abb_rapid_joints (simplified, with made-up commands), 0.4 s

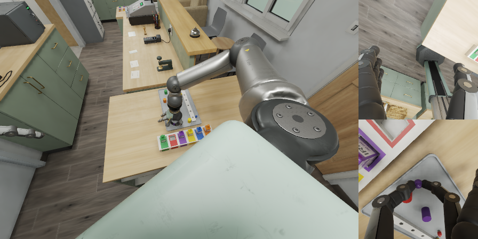R joints 85 52 -115 111 -61 -14 114, 446 -265 906, 4 3 -100, 85 52 5, 8, tips 0 -13 144, 23 97 134, 0 12 146, -23 97 134. L joints 144 41 -131 110 -76 35 -121, 491 269 1253, 0 0 -100, 0 -100 0, 126, tips 0 76 145, 23 -74 147, 0 -74 147, -23 -74 147. Torso joints 862. Base. Head -38 57. Camera 111 -44 1575, 43 -34 -84, -62 -79 0
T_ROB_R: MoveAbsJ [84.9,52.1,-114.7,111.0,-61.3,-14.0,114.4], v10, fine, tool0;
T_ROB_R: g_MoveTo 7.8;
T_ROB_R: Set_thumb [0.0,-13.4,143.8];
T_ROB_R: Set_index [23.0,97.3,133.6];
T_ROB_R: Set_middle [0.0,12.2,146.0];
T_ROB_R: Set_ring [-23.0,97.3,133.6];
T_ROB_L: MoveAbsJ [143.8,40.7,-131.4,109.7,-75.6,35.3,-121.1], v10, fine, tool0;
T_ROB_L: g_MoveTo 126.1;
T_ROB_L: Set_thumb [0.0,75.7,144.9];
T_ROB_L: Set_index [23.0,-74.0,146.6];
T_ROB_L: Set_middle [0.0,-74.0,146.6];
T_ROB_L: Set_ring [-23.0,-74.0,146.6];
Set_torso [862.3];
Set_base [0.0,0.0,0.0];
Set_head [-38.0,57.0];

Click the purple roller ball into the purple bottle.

T_ROB_R: MoveAbsJ [90.1,57.8,-110.8,126.7,-70.9,-14.3,137.7], v300, fine, tool0;
T_ROB_R: g_MoveTo 0.0;
T_ROB_R: Set_thumb [0.0,16.5,125.2];
T_ROB_R: Set_index [23.0,89.1,139.7];
T_ROB_R: Set_middle [0.0,-32.7,113.1];
T_ROB_R: Set_ring [-23.0,89.2,139.6];
T_ROB_L: MoveAbsJ [143.7,40.8,-131.4,109.8,-75.5,35.1,-121.0], v10, fine, tool0;
Set_torso [863.2];
Set_base [0.0,0.1,0.0];
